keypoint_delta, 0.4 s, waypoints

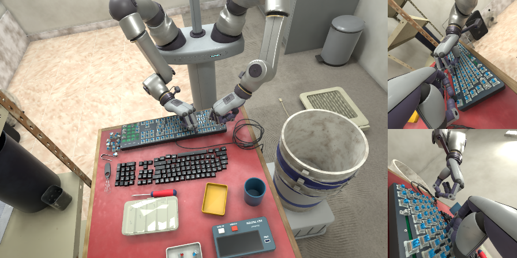R -81 761 585, 29 82 -50, 68 -54 -49, 0, tips 24 49 88, 22 52 137, 5 36 98, -11 31 89. L 32 748 597, -4 99 -15, 96 8 26, 0, tips 17 -40 113, 24 -62 115, 5 -32 80, -11 -28 71. Camera 1546, -9 79 61, 99 11 0

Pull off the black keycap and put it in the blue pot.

R501513500497503504497503503t500500500i499493497m500500500r500500500 L501495498500500498500500498t500494497i499507495m500499504r500500504
